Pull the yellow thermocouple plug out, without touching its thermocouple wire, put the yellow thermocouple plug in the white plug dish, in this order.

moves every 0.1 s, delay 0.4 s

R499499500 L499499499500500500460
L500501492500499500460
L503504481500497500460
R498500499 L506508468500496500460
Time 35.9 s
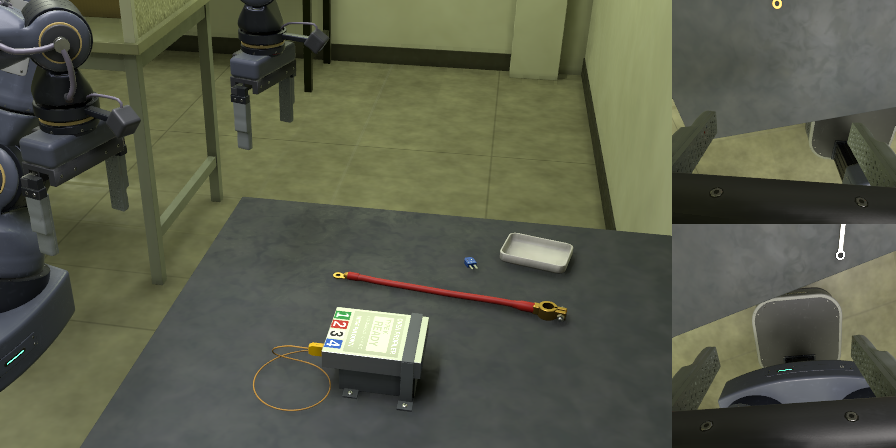C529 R423623472500600500454500411110e352559440 L470627554500600500454500411110e393560566

L509510457500495500460
L509511452500495500460
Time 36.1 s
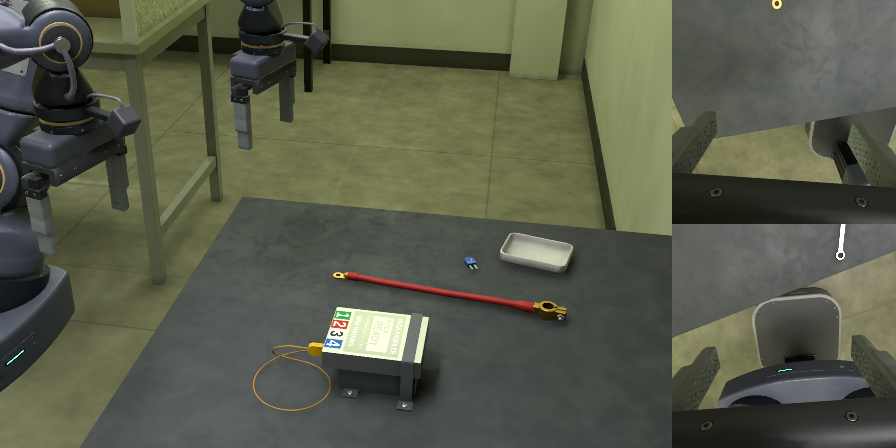C529 R423622472500600500454500411110e352559440 L470627554500600500454500411110e393560566

L510513450500495499462
L510513450500496499500
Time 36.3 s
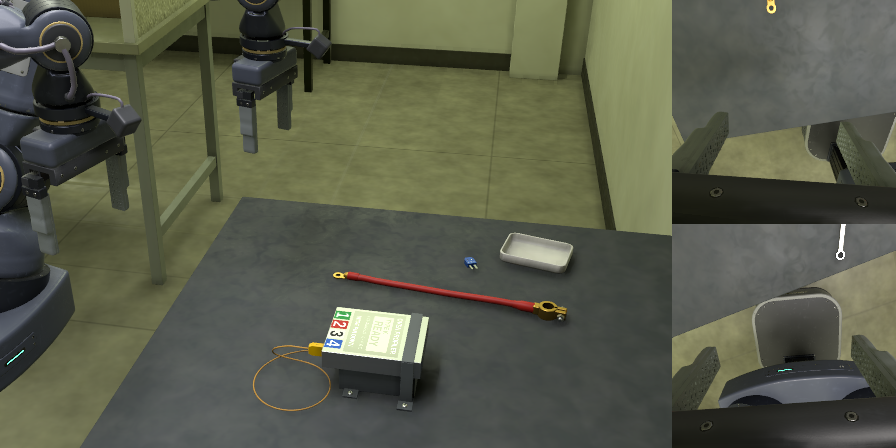C529 R423622472500600500454500411110e352559440 L472628549500600500457500410083e395560566

L510513449500495500500
L510513450500495500500
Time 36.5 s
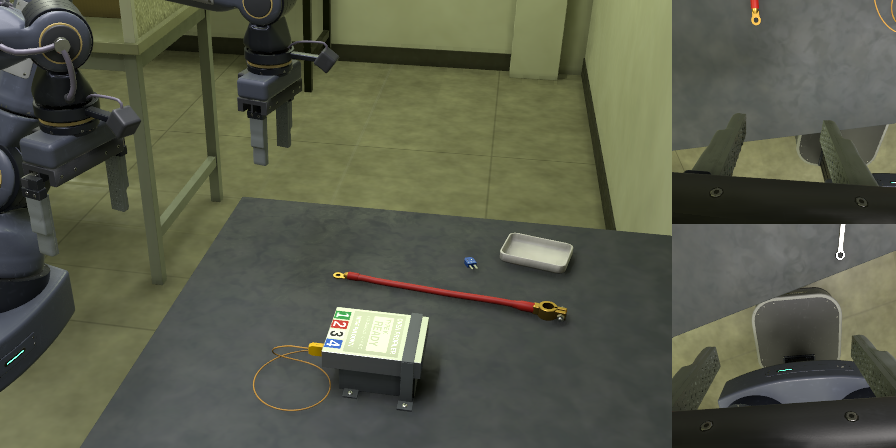C529 R423623472500600500454500411110e352559440 L474631540499600500460500408055e399561564

L510513449499495499500
L510514451499496499500
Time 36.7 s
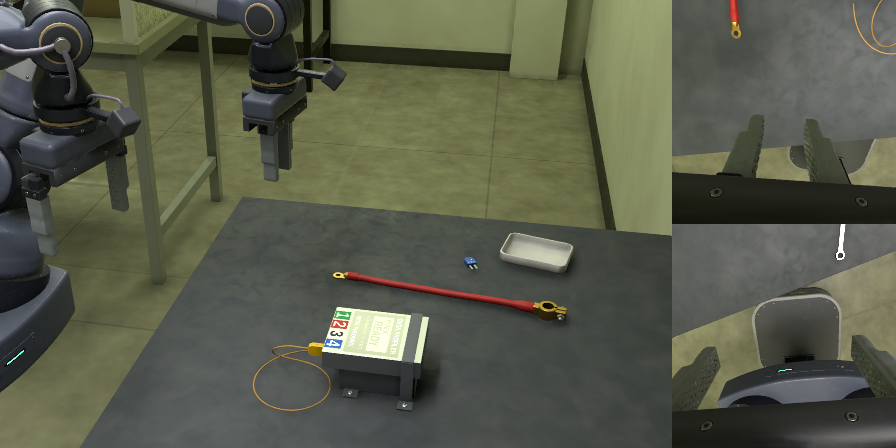C529 R423623472500600500454500411110e352559440 L476634529500600500463500407026e404562561

L510517451500496500500
L510521452500495500500
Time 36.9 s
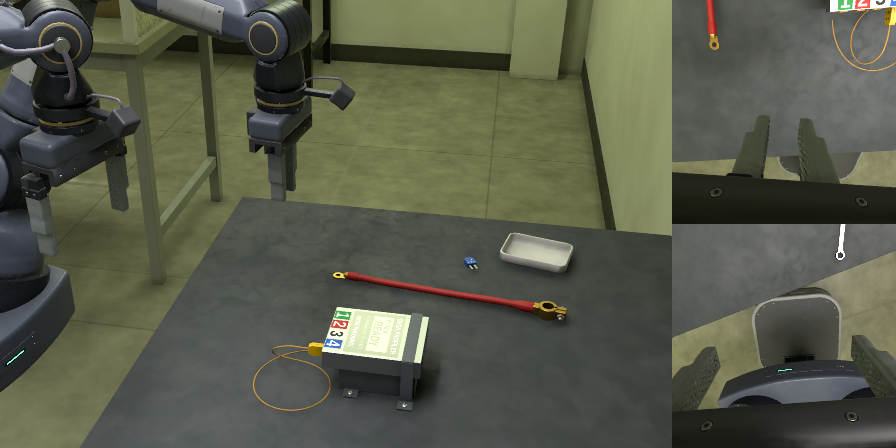C529 R423623472500600500454500411110e352559440 L479637518499600501467500406024e410564556

L509524455500495499500
L507528461499495499500
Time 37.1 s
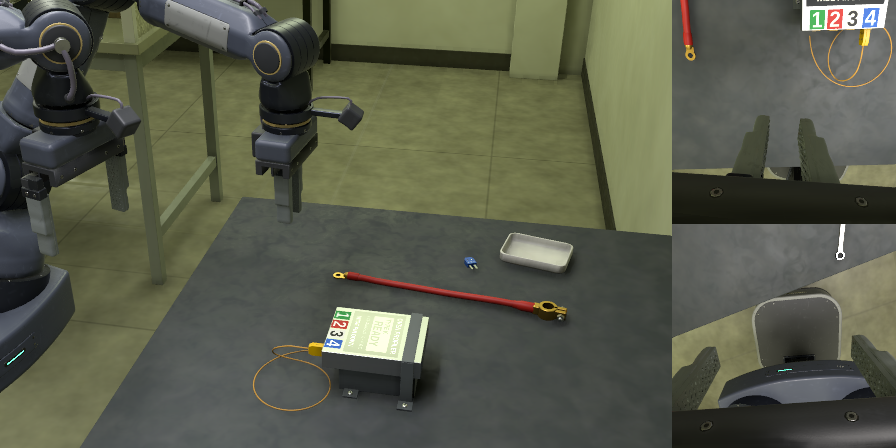C529 R423623471500600500454500411110e352559440 L481640508500600500470500405024e415566551

L506532469499496500500
L504530480500497500500
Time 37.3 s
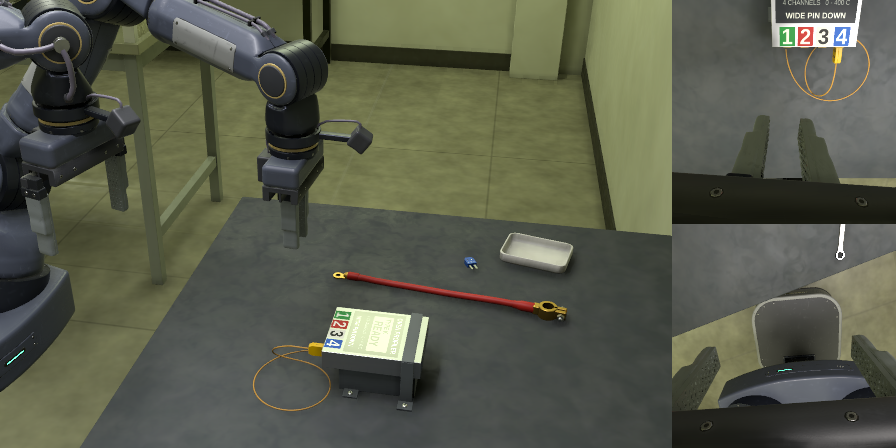C529 R423623471500600500454500411110e352559440 L484644497499600501473500404024e421569544

L502524489500498499500
L500514496
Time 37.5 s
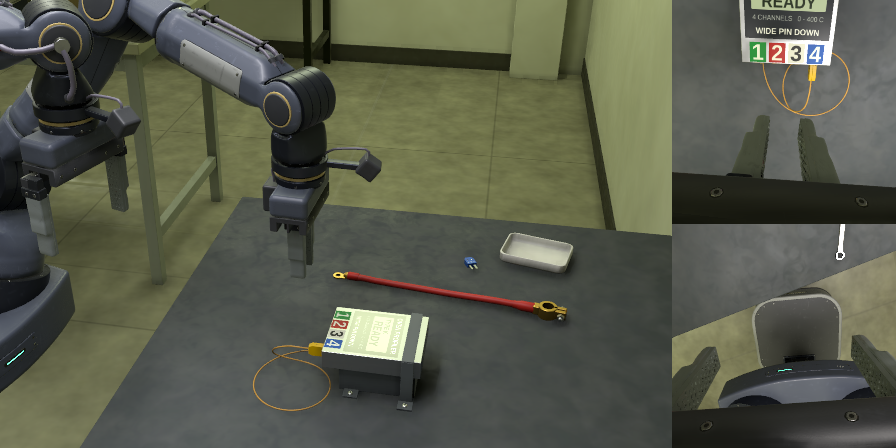C529 R423623471500600500454500411110e352559440 L486650488500600501476501403024e425573537

hold
hold
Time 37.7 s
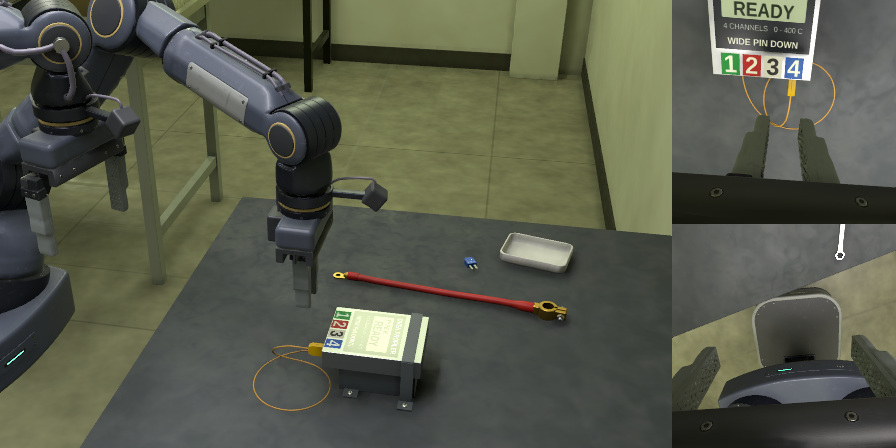C529 R423623471500600500454500411110e352559440 L487655483499600500479500402024e429577532

R499499500
hold
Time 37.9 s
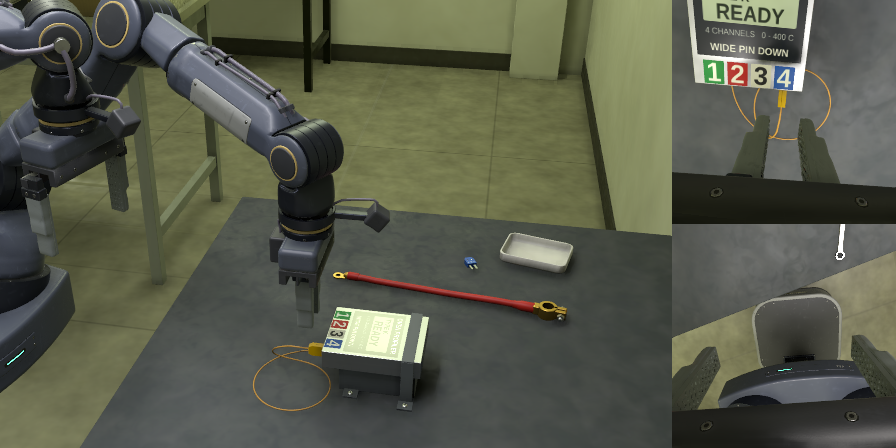C529 R423623471500600500454500411110e352559440 L488661480500600500481500402024e431579529

hold
hold
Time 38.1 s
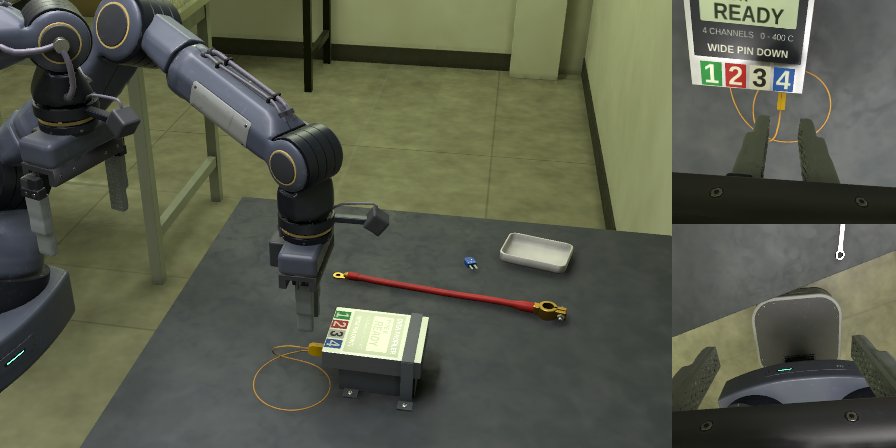C529 R423623471500600500454500411110e352559440 L488662480500600500481500402024e431579529

L498499500
hold
L498498500
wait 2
L501512501
L504524501
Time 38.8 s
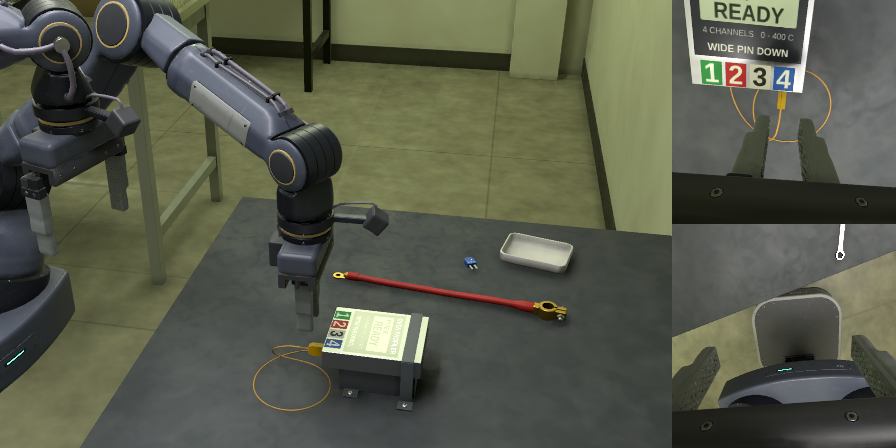C529 R423622471500600500454500411110e352559440 L488662480500600500481500402024e431579529

L504527501
L502520500
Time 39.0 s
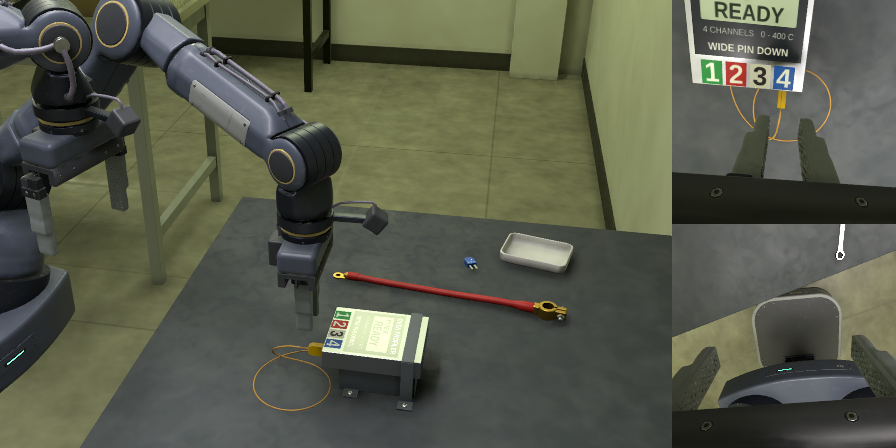C529 R423622471500600500454500411110e352559440 L488662481500600500481500402024e431579529

L500514500
L500509500500500500476
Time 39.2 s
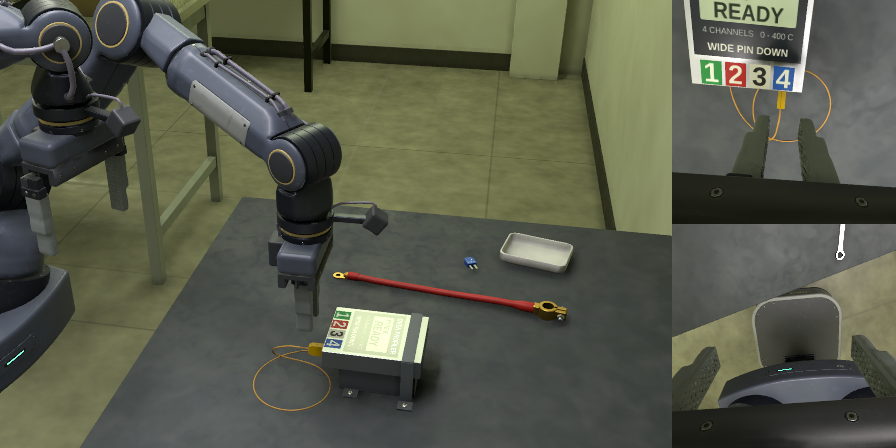C529 R423622471500600500454500411110e352559440 L488663481500600500481500402024e431579529

L499505500
L499502500
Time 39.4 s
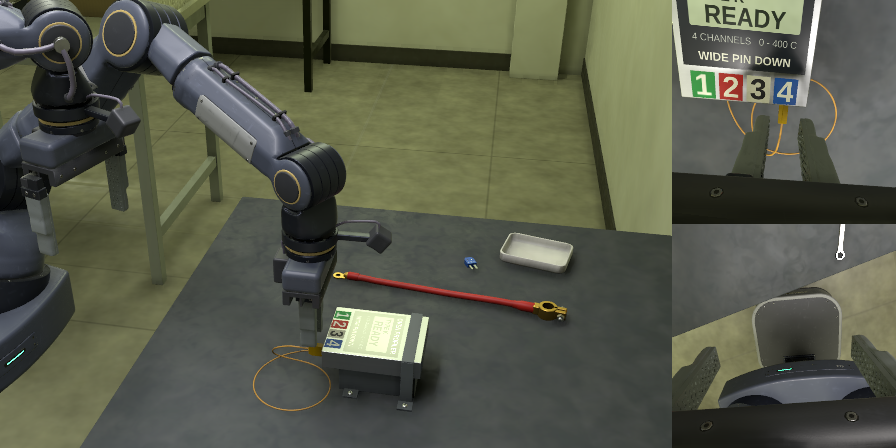C529 R423623471500600500454500411110e352559440 L489669481500600500481500402024e433582528

hold
hold
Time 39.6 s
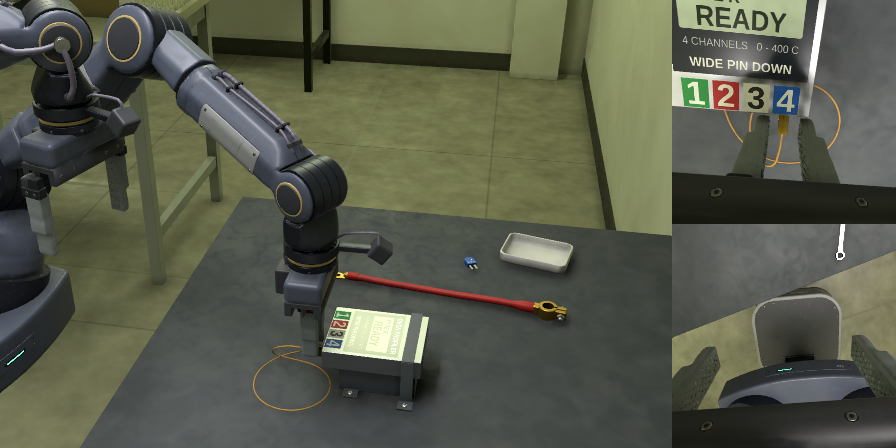C529 R423622471500600500454500411110e352559440 L489673481500600500481500402024e434583528

hold
hold
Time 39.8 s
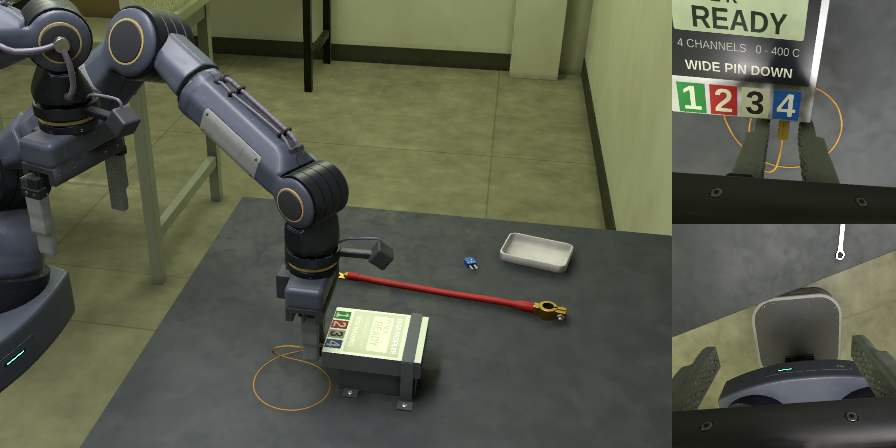C529 R423622471500600500454500411110e352559440 L489674481500600500481500402017e435584527

hold
L497500500
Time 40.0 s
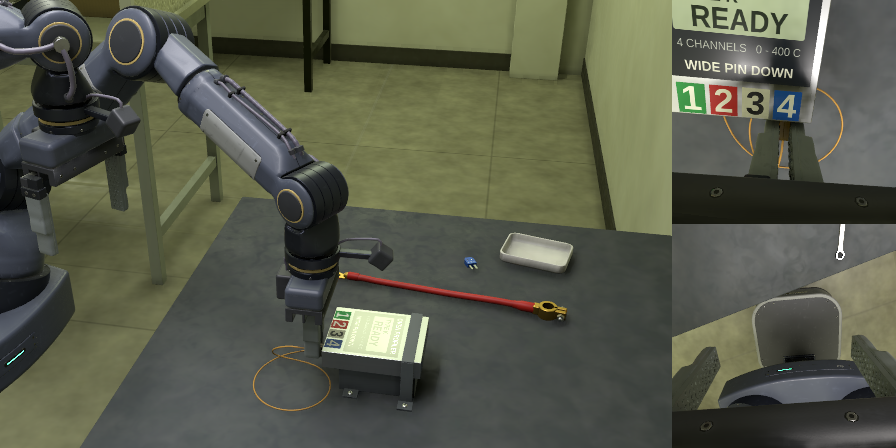C529 R423622471500600500454500411110e352559440 L489675481500600500481500402007e435584527

L495500501
L491500501
L488500502
L486500502
L486498502
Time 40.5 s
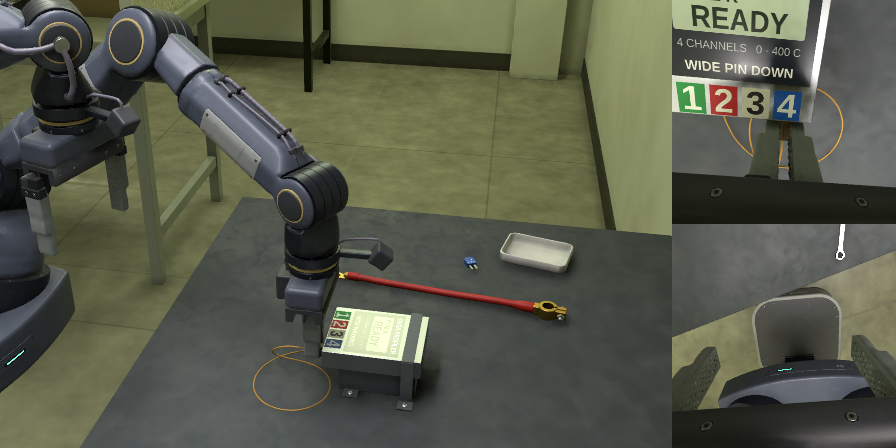C529 R423622471500600500454500411110e352559440 L489675481500600500481500402007e435584528

L485493503
L483485504
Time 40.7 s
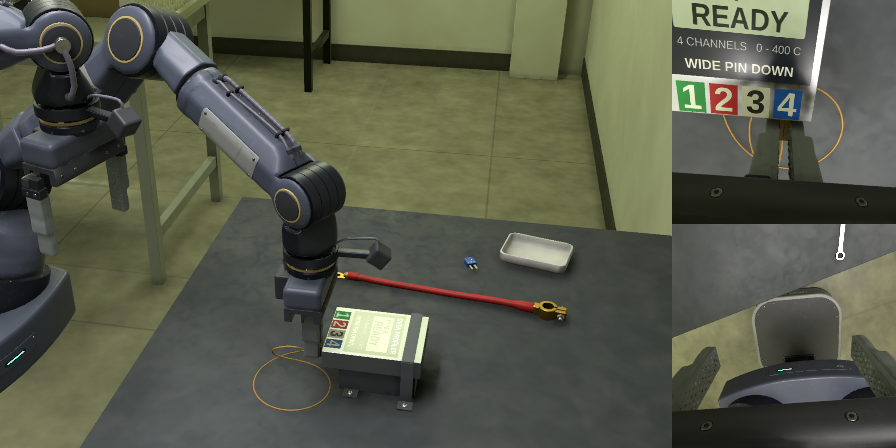C529 R424623471500600500454500411110e352559440 L489675481501600500481500402007e434583528

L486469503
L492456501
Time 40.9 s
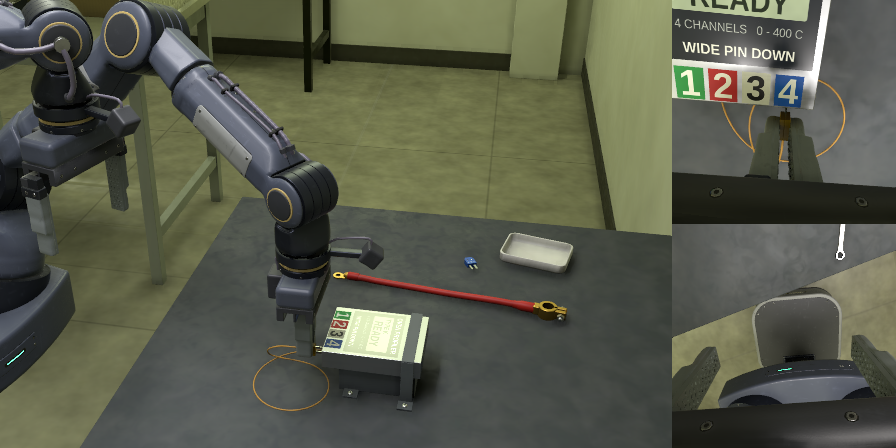C529 R423622472500600500454500411110e352559440 L486675482500600500481500402007e433581529

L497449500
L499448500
